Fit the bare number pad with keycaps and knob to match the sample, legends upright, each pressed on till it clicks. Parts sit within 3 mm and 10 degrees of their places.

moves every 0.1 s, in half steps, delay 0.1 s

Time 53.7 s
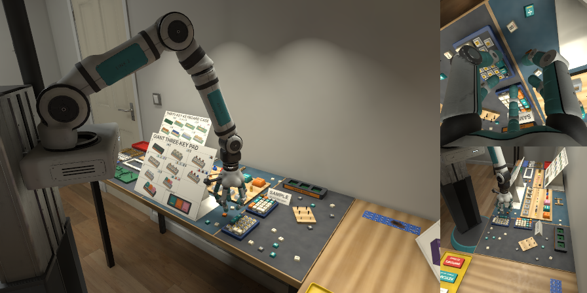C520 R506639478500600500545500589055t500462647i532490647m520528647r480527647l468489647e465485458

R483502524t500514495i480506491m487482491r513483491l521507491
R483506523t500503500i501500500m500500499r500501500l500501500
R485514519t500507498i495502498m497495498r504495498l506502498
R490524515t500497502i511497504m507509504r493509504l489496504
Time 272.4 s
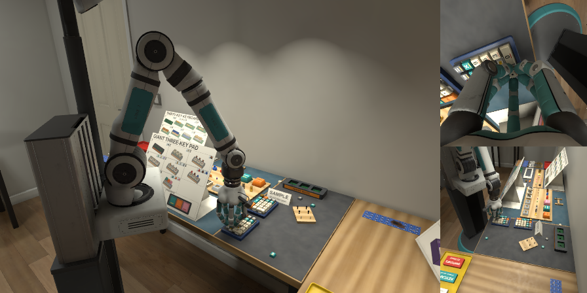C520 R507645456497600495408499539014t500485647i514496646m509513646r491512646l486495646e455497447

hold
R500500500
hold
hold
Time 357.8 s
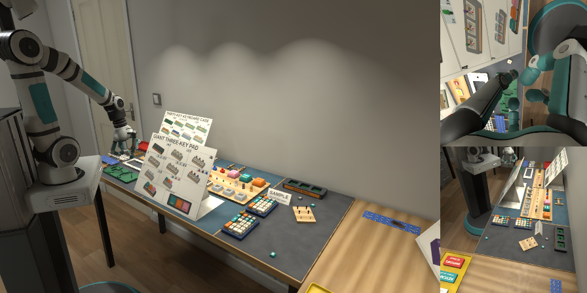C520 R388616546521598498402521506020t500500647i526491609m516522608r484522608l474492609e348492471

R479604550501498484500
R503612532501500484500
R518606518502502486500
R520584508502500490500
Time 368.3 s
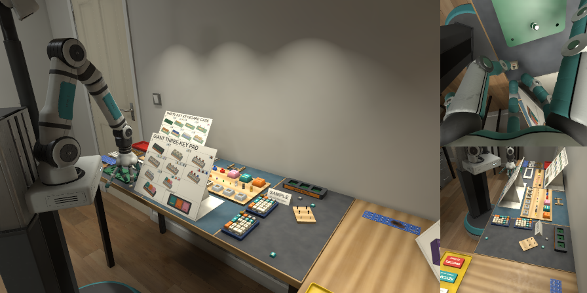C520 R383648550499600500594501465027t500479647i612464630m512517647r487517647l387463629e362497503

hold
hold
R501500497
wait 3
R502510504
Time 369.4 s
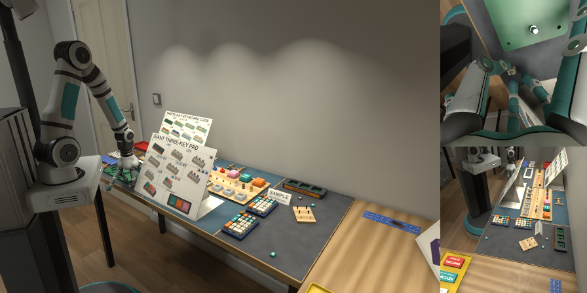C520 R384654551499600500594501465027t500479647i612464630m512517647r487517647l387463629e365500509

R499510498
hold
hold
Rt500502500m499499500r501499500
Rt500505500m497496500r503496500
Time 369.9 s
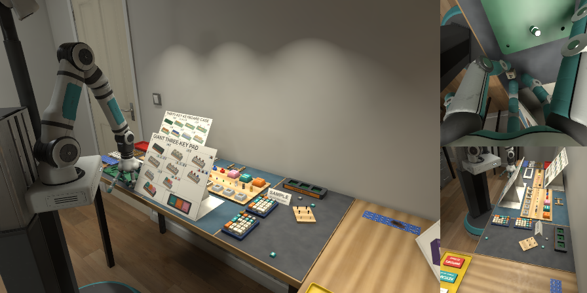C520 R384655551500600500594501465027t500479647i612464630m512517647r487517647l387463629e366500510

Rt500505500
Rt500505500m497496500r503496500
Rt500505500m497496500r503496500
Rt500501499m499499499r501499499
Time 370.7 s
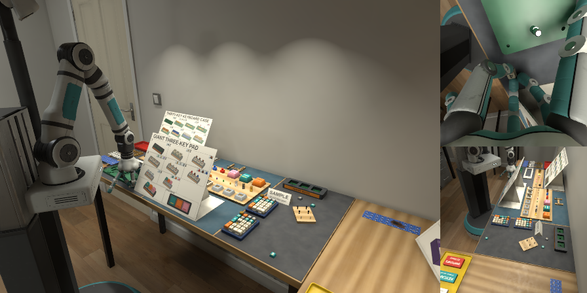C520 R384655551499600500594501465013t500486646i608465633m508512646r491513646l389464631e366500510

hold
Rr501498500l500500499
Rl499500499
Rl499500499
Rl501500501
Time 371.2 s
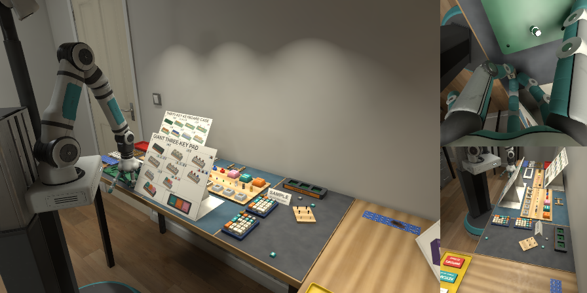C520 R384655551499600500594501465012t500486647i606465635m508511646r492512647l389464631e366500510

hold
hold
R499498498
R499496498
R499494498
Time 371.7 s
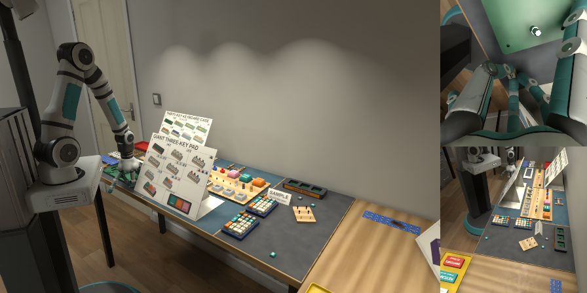C520 R384655551499600500594501465012t500486647i606465635m508511646r492512647l391464633e366500510

R501486497
R501478497
R499466498
R499460498
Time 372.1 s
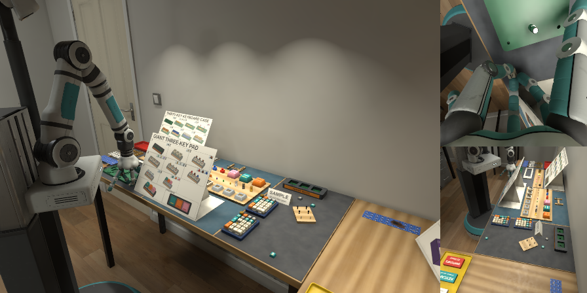C520 R384650551499600500594501465012t500486647i606465635m508511646r492512647l391464633e364498506

R499472498
hold
hold
hold
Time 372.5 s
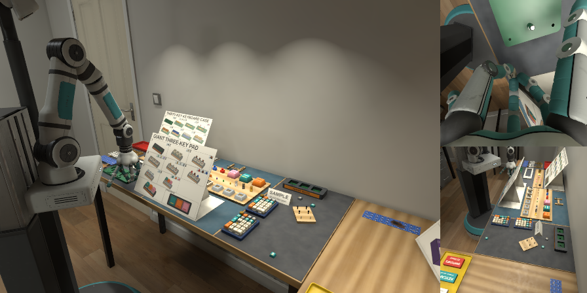C520 R384647551499600500594501465012t500486647i606465635m508511646r492512647l391464633e362497502

R499494498
R499486498
R493470499
R488456506
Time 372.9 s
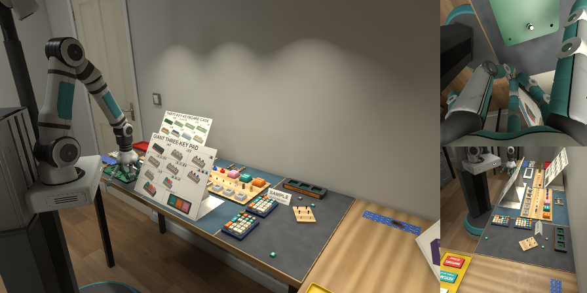C520 R383644551499600500594501465012t500486647i606465635m508511646r492512647l391464633e360496499

R489458540
R497470576499500498500
R527486599
R557496605
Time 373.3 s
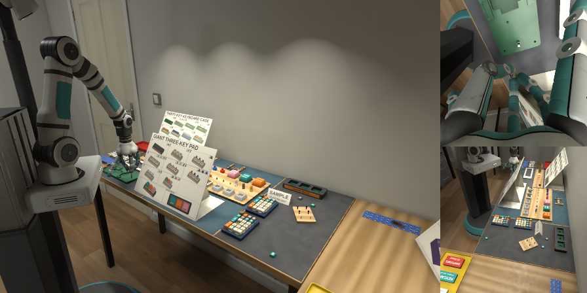C520 R384637565501600500594499465012t500486647i606465635m508511646r492512647l391464633e360497503

R579500603
R586500600
R589500593
R592502590
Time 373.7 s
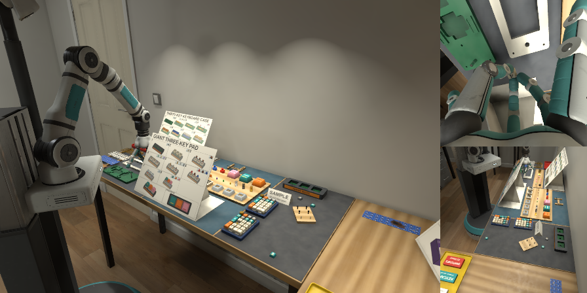C520 R402637588500600499594500465012t500486647i606465635m508511646r492512647l391464633e370506520

R599502581
R606500569502498499500
R616500536502486499500
R623500501502474499500
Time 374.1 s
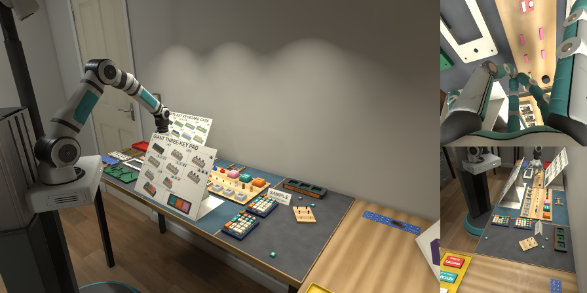C520 R425638602499600499595500469012t500486647i606465635m508511646r492512647l391464633e382518530

R618498463502466499500
R612496437502462499500
R607496424502460499500
R604498418501460497500
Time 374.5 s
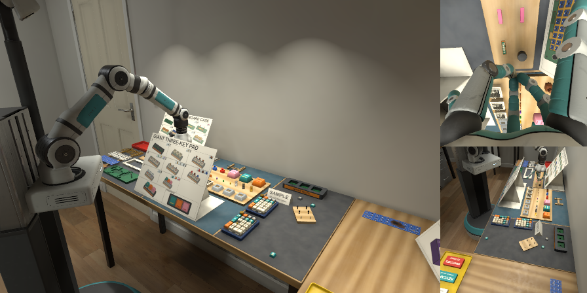C520 R451638591499600500600501497012t500486647i606465635m508511646r492512647l391464633e394522526

R601498418501460497500
R600498416499460498500
R600498414499460498500
R599498412500460500500
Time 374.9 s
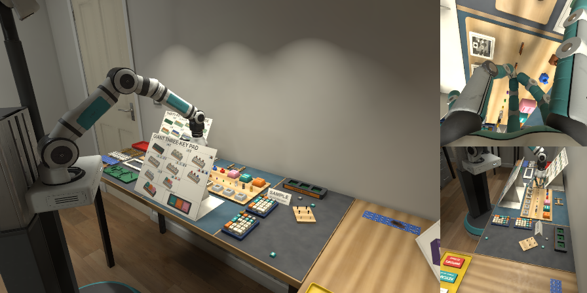C520 R473638573500600500596500527012t500486647i606465635m508511646r492512647l391464633e404524518

R597498413500460500500
R596498411499458498500
R594498408499458498500
R592496404499460498500
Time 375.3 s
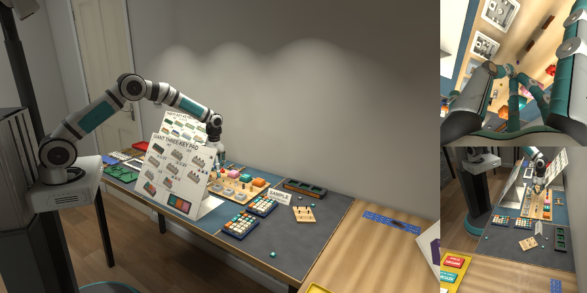C520 R495638554499600500583501555012t500486647i606465635m508511646r492512647l391464633e414531511

R587496403501460497500
R582498398500460500500
R574498391500460500500
R561500384499460498500
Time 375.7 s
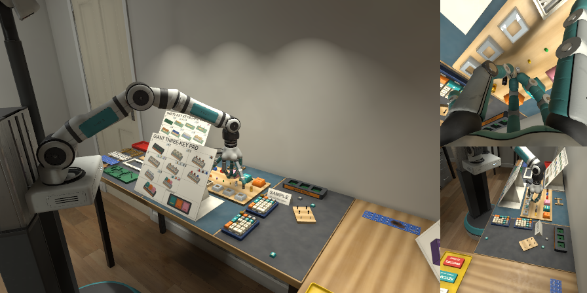C520 R514638532499600500563500578012t500486647i606465635m508511646r492512647l391464633e424538501

R544498378499460498500
R528498372499460498500
R508502369500468500500
R492502369500476500500
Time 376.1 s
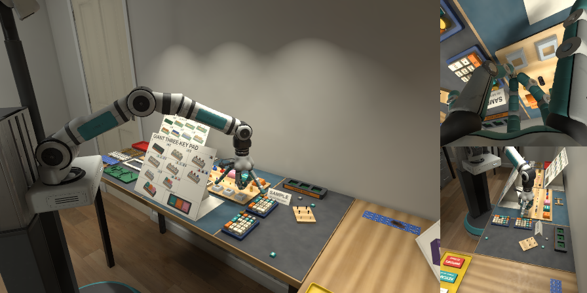C520 R521639505499600500539500592012t500486647i606465635m508511646r492512647l391464633e427539489

R482502370499486498500
R474504372
R471510380
R474516394
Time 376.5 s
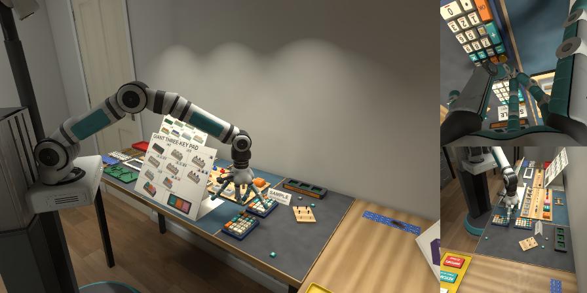C520 R516640477500600500533500594012t500486647i606465635m508511646r492512647l391464633e424532476

R477524422
R482526448
R490520472
R494510488
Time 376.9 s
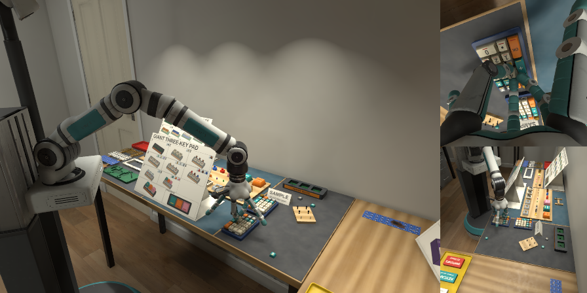C520 R513646464500600500533500594012t500486647i606465635m508511646r492512647l391464633e424532471

R495502496
R497498499
hold
hold
hold
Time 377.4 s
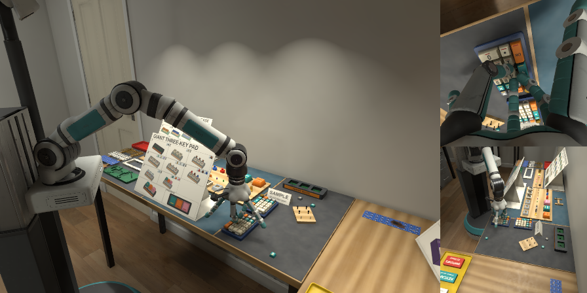C520 R512646464500600500533500594012t500486647i606465635m508511646r492512647l391464633e424532470

hold
hold
R496498502
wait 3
R497500499502502499500
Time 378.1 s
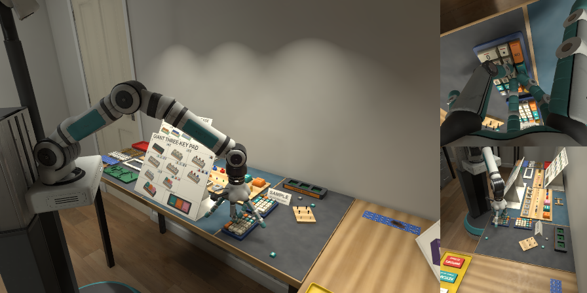C520 R512646464500600500533500594012t500486647i606465635m508511646r492512647l391464633e424532471

R496504497502504499500
R496508497
R497510499
hold
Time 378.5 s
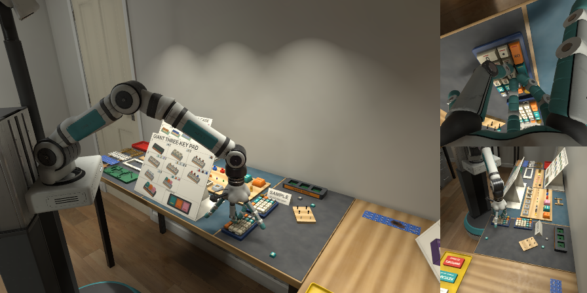C520 R512648464500600500535500594012t500486647i606465635m508511646r492512647l391464633e424533470

hold
hold
Ri502499498r500499499
Rt500499500i501500500r501500500
Rr500501500
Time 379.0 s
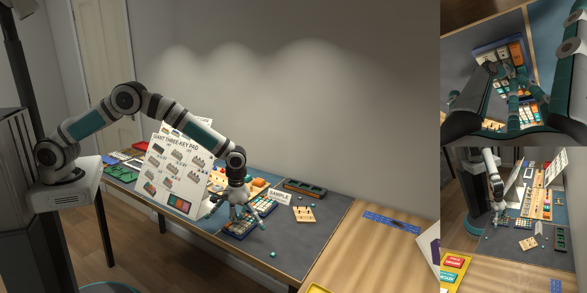C520 R512648464500600500535500594012t500486647i606465636m508511646r492512647l391464633e424533470

Ri501500499m501501500r499501500
Rt500499500m501502500r499501500
Rt500498500i498500502m502502500r498502500
Rt500493500i498500502m504505500r496505500
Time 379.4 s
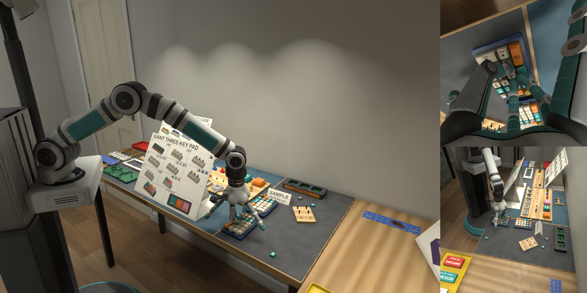C520 R512648464500600500535500594014t500485646i606465635m508512645r491513647l391464633e424533470

Rt500491500i504499497m505506501r495507500l498499498
Rt500491500i506499495r495507500l497499497
Rt500494500r496505500l497499497
R499494498i504499496r497503501
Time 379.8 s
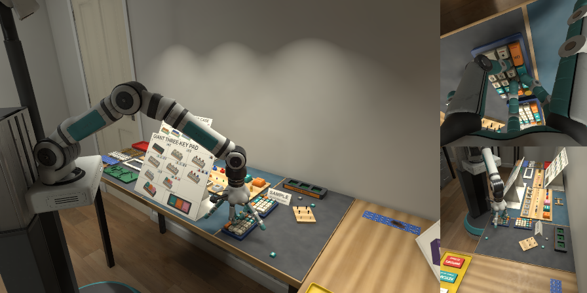C520 R512648464500600500535500594030t500476646i610464632m512517646r487519646l389464631e424533470

R499484498i503499497m501502501l498500499
R498482501t500501501r500499501l499500499
Rt500503500i504499496m500500501r502498500
Rm500499500r502497500
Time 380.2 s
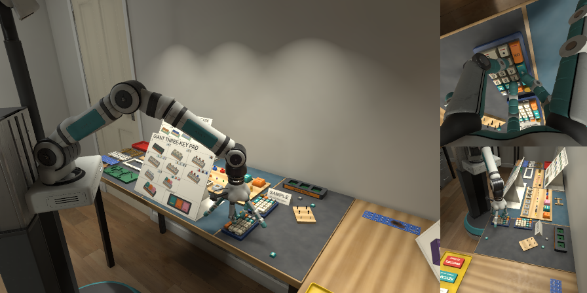C520 R512646464500600500535500594032t500476647i610464632m513519647r485520647l388464629e424532470

R499498498
Rt500501500
hold
R498496501t500498500m501502500r499502500
R502494508506500499500t500495500m503505500r497505500
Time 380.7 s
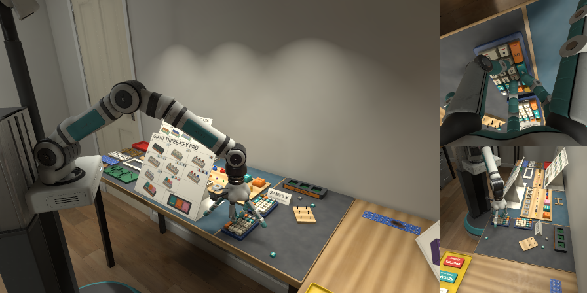C520 R512646464500600500535500594029t500478646i611465631m513518647r487518647l387463629e424532470

R507490519515500494500t500491500m505507500r495507500
R513492525520500492500t500490500m506508500r494508500
R514494527523500492500
R510500519517500493500m503504500
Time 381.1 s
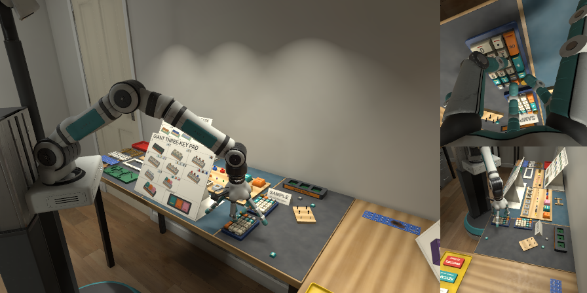C520 R514644469504599512535488593046t500468646i611465631m518525647r482525647l387463629e424532469

R505506509511500494500
R500510504
R497514499
R495516496
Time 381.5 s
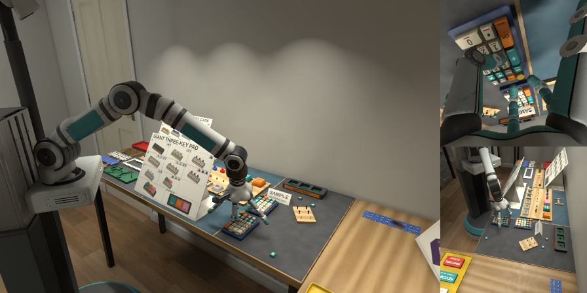C520 R516646471507598518534480592052t500466646i611465631m520527647r480527647l387463629e424533468

R492518493
R492522493
R490528494t500495503
R491532496t500492505
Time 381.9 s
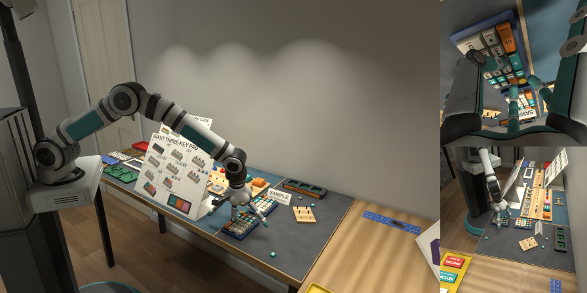C520 R515648469507598518534481592047t500473643i611465631m520528647r480527647l387463629e424533468

R489536497t500488506
R488542499t500485507
R489546501t500480509
R489544506t500476511
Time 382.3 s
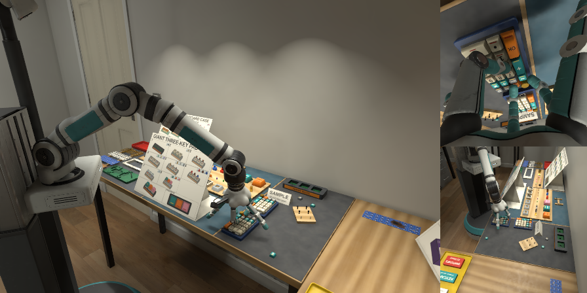C520 R514649468508598517534481592043t500480639i611465631m520528647r480527647l387463629e425534467

R490540507t500471512
R494526510t500468513
R498510514t500464513
R502500517t500463511
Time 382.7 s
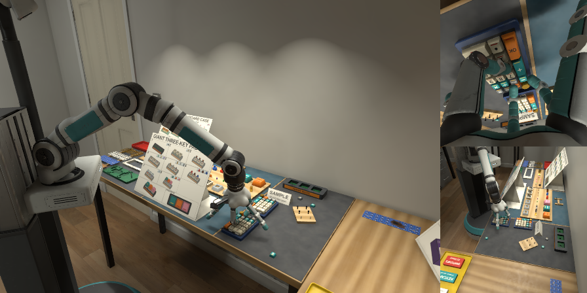C520 R515649468508598517534482592045t500477642i611465631m520528647r480527647l387463629e424533468

R503492514t500466508
R501482506
R499472498t500479503
R504464495t500491500
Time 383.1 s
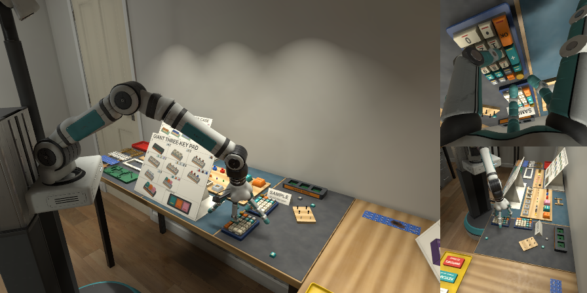C520 R516645471506598518534481592065t500446651i611465631m520528647r480527647l387463629e423532469

R512464496t500509499
R509480500t500521497
R503494501t500521496
Rt500515496
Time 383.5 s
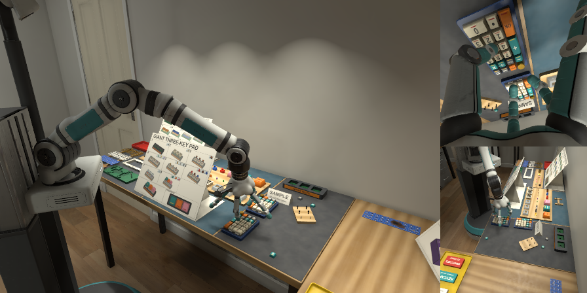C520 R518639471507598518534480592059t500456650i611464631m520528647r480527647l387463629e423531468

R497498499
R497496499t500504499i502499498m499498500r501498500
R499484498t500506500m497496500r503496500
R499472498r503496500
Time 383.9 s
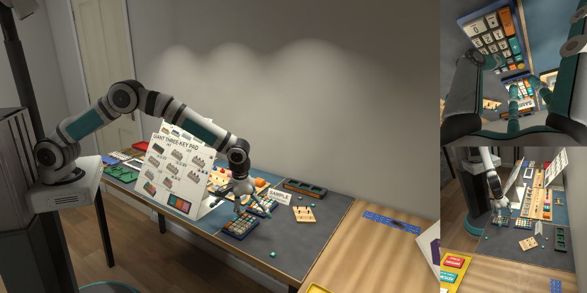C520 R518639471507598519534480592051t500467647i611464631m520527647r480527647l387463629e423531468

R496462497500502500500t500505500m497496500r503496500
R494458497500508500500t500501500m499499500r501499500
R490460494493520504500t500509496i500500499m495493497r505493497l502501502
R485470488488534506500t500502500i502499498m499499500r501499500l499500500
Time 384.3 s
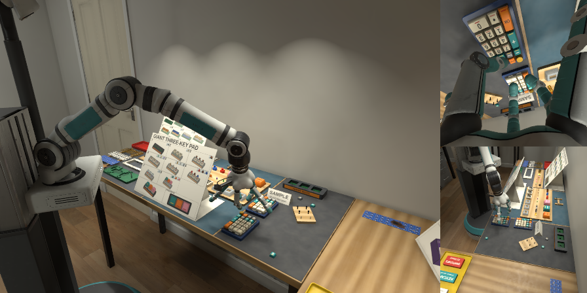C520 R517631470507598517539481590041t500472647i611464631m517523647r483523647l387463629e420526469

R479480482485552510500t500504499i502499498m498497499r503497499l500500501
R471490475486568512500t500510496i500500499m494492496r506492496l504501504
R468494469489578513500t500501500i502499498m499499500r501499500l501500500
R465498464491584514500t500497501m501502501r498502501
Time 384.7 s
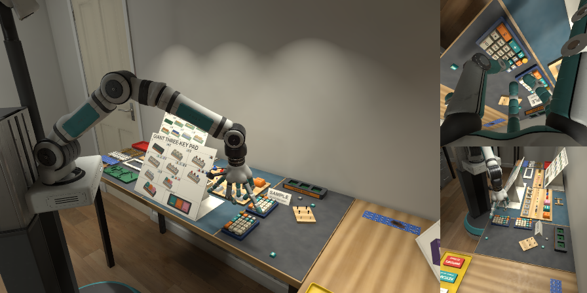C520 R512627465504600505574494567025t500481644i610464632m513517644r488517644l389464631e417523470

R464498462494588510500t500493504l497499497
R464498465497588504500t500496502
R465498467498584501500m501501501
R468498469500576500500
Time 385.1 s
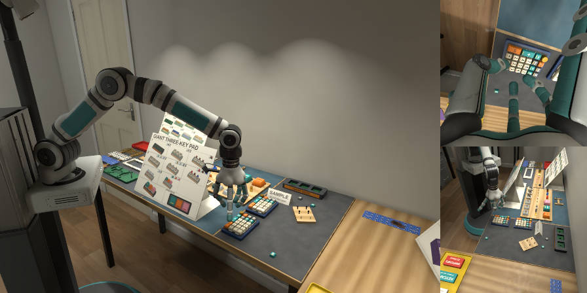C520 R505627457500600500600500508035t500475647i612463630m515521646r485520646l390464632e413519468

R475500477500558500500l497499497
R482498482500542500500l497499497
R488498490501526502500
R493498495501512502500
